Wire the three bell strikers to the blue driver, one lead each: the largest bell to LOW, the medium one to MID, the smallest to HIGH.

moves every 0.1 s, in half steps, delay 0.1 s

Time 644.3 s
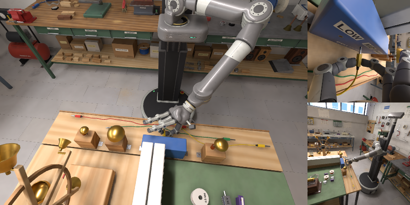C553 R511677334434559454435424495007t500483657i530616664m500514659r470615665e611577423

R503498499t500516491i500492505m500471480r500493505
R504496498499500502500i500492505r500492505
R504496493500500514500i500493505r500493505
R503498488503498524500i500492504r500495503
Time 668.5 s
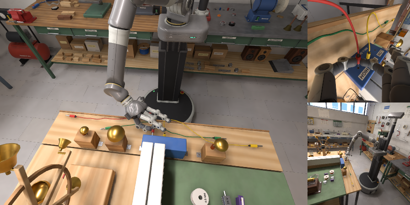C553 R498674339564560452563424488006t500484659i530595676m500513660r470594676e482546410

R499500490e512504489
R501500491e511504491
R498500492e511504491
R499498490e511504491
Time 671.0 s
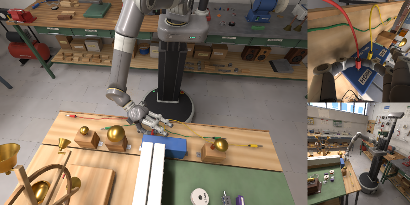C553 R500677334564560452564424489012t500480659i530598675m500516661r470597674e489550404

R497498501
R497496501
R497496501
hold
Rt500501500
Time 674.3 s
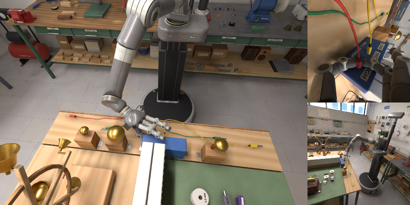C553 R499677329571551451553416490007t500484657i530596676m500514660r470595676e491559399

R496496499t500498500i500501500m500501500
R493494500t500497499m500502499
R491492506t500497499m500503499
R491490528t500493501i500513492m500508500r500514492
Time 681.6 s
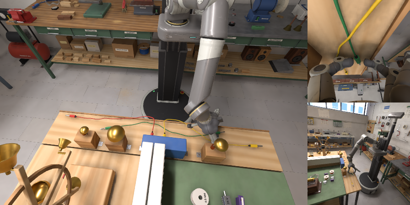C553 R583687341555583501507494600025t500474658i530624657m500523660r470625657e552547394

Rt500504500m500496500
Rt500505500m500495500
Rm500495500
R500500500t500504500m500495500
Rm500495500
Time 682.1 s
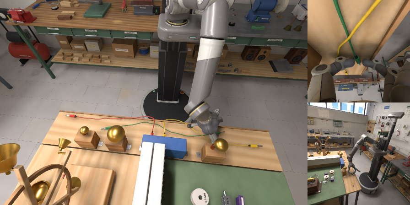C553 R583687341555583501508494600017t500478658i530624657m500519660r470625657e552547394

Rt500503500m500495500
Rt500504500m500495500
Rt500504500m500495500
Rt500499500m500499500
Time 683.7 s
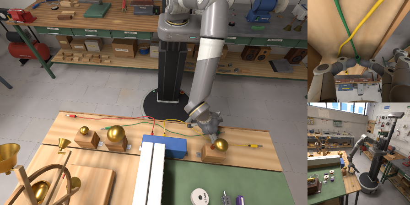C553 R583687341555583501508494600006t500482659i530601674m500512659r470608670e552547394

hold
Ri500497501r500498501
Rr500498501
hold
R500498500
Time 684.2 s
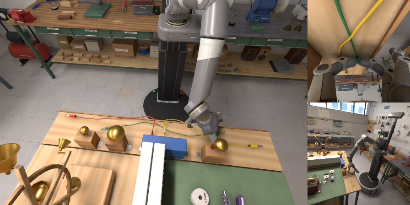C553 R583687341555583501508494600006t500482659i530595676m500512659r470603673e552547394

R494480501502502501500t500512492m500483490r500498501
R489460502503506499500
R472454506508520496500
R456464509513536492500
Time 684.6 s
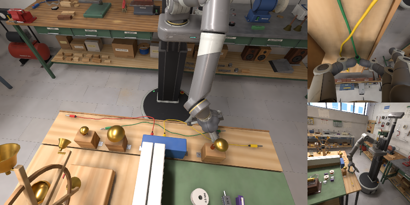C553 R581682341555583500512492599006t500482659i530595676m500512660r470601674e551543395

R452478507515542488500r500498501
R455488506515542488500
R460494507515540488500
R460496507516540487500
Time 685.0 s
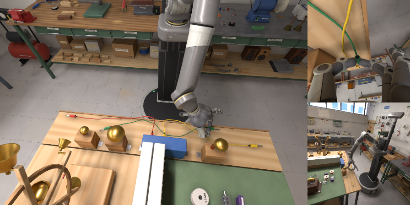C553 R571677342560579491541479589006t500482659i530595676m500512660r470599675e545538397

R460498507516540487500
R462498506516540487500
R464498507514542486500
R465498506514542486500
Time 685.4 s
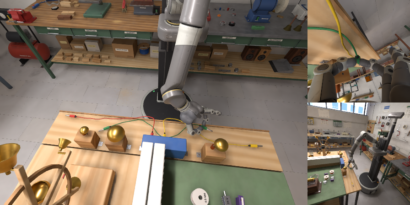C553 R562676344564574479565462565006t500482659i530595676m500512660r470599675e537536397

R462498506514540486500
R462498506514538483500
R465498506514540483500
R465500506514540483500
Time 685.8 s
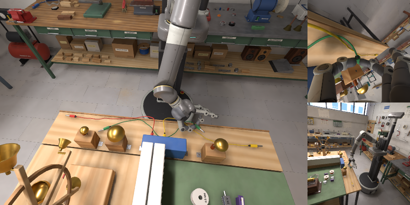C553 R554676344565570468575449542006t500482659i530595676m500512660r470599675e532536397

R464498507512538482500
R460498507513538480500
R460498507512540479500
R460500507512540479500
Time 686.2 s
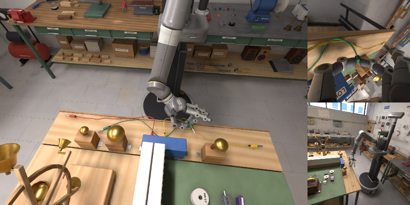C553 R545675346562563454574433508006t500482659i530595676m500512660r470599675e524537397

R455498503512538479500
R451498501510536478500
R448498495509534479500
R451498487507530483500t500513492m500481489r500499500
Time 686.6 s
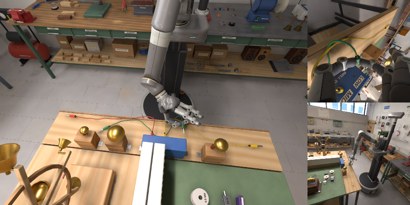C553 R534675345557558442561423483006t500482659i530595676m500512660r470599675e516539398

R465498477504518491500
R480500472501506496500
R492500480r500497501
R499500494500500500500
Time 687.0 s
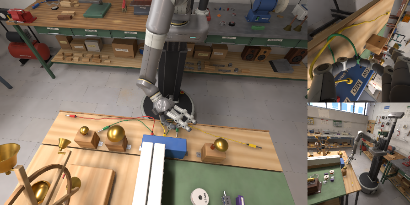C553 R529675340556556439555420477006t500482659i530595676m500512660r470597675e513541397

hold
hold
R498500499
R499498494
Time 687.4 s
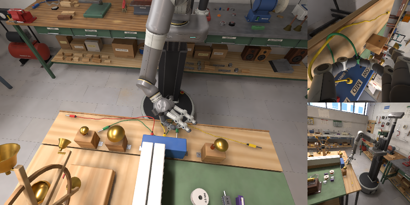C553 R529675340555556439555420477006t500482659i530595676m500512660r470595676e513541397

R500498493
R501498491497498501500
R499498490
R498498492
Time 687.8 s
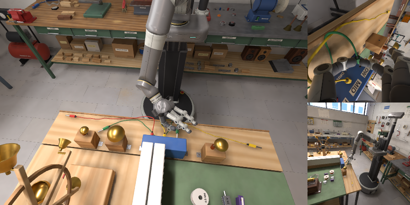C553 R529674338556556438556420478006t500482659i530595676m500512660r470595676e513541397

R498498492499498502500
R499500490
R499500490
R499500490
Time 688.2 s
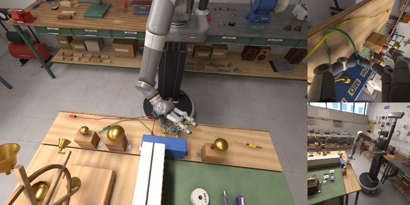C553 R529674336556556439556420479006t500482659i530595676m500512660r470595676e514541397

R498500492
R498500492
R499500490
R499500490
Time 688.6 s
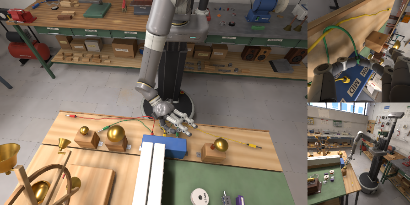C553 R528674334556556439556420479006t500482659i530595676m500512660r470595676e514542397

R499500490
R498500492
R500500493
R502500494
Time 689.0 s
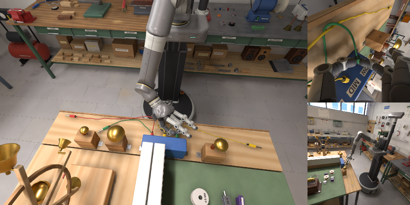C553 R528674332556556439556420479006t500482659i530595676m500512660r470595676e514542396

R503502495
R506504494
R506504494
hold
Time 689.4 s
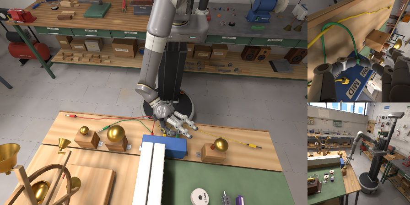C553 R529675332556555438556420479006t500482659i530595676m500511659r470595676e514543396

R502502497
hold
hold
R505504496t500513493i500503499m500483491r500502499
R509508497t500508495i500514493m500491495r500514493
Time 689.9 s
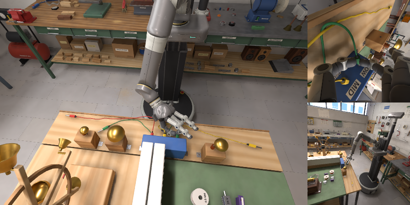C553 R529675332556555438556420479006t500482659i530595676m500511659r470595676e514543396

R512510496t500503498i500522488m500501500r500523486
R515512496t500501499i500520487m500504501r500521486
Ri500515489m500504502r500515489
Ri500510491r500510492
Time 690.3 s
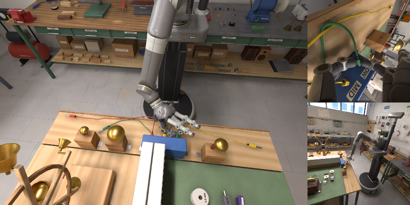C553 R529676332556556438556420479009t500483657i530617664m500515660r470617663e515544396

R511504498m500501501
Ri500503497
hold
Rt500500502
R510502499t500496502m500503500
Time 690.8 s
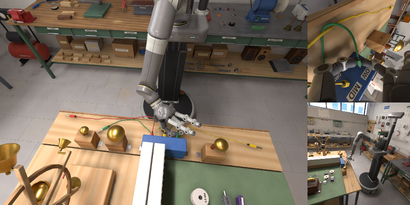C553 R530676332556556438556420479010t500483657i530624657m500516661r470624658e515544396

R513506499t500496502
R514508497t500496501m500503499
Rm500500499
R502502501t500500499
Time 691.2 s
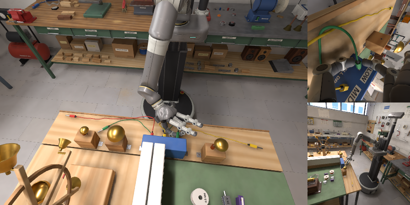C553 R532677331556556439556420479017t500479659i530625657m500519661r470623658e516545395

hold
R499500502
R500500500
hold
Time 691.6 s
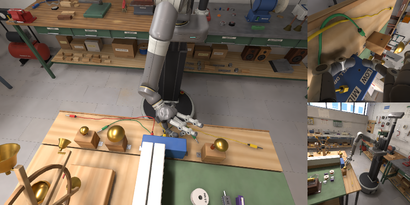C553 R532678331556556439556420479017t500479658i530625657m500519660r470623658e516545395

hold
hold
Rt500505500m500495500
hold
Rt500505500m500495500
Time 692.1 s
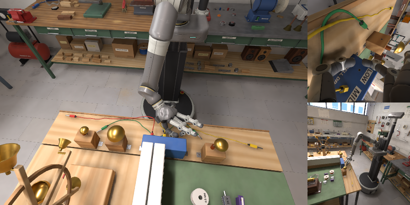C553 R532678331556556439556420479015t500480658i530625657m500518660r470623658e516545395

Rt500504500m500495500
Rt500504500m500495500
Rt500504500m500495500
Rt500504500m500495500
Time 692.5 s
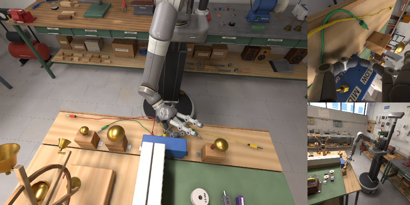C553 R532678331556556439556420479003t500485658i530625657m500511660r470623658e516545395

Rt500504499m500495500
R497498501t500505500m500495500
R496496499t500505499m500495499
R497496498500500493500t500505499m500495499
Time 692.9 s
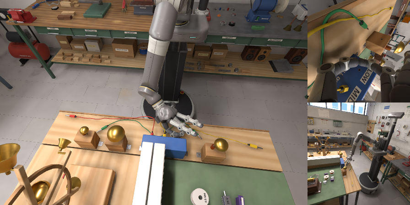C553 R532677331556556439556420479000t500488659i530625657m500508661r470623658e516545395

R497498493497500479500t500506498
R498500489496500481500t500503498m500497498
R496500488499500504500t500505496i500498502m500490494r500500499e517498497
R501498488502500516500t500511492i500495504m500480487r500497502
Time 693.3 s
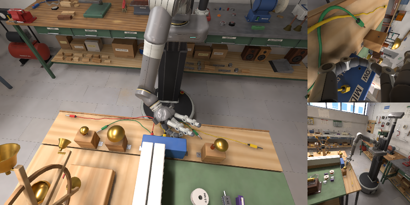C553 R531677330561549438548415480000t500490660i530625657m500508662r470623658e510549395

R505496489499498497500t500518487i500493506m500471478r500494505
R499498487497500486500t500520485i500492506m500469475r500494505
R493502486501500503500i500492506r500495504
R502500487503498514500i500492506r500495503
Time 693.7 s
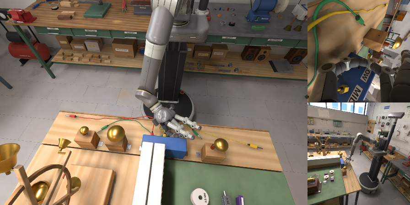C553 R531677328561549438548415480000t500490658i530618662m500507661r470614666e512549394

R506496487499498497500i500492505r500496503
R501498484497498486500i500492505r500497502
R496500481499498504500i500492505r500496503
R503498485503498521500i500492505r500498501
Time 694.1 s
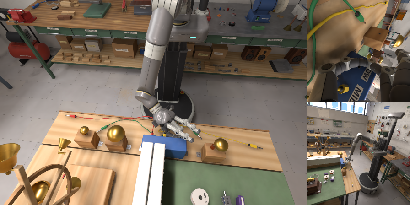C553 R530677326561549438548414479000t500490658i530608669m500507661r470610669e512550394

Ri500492504
Ri500492504
R504498491501498503500i500494503r500497502
Rr500495503
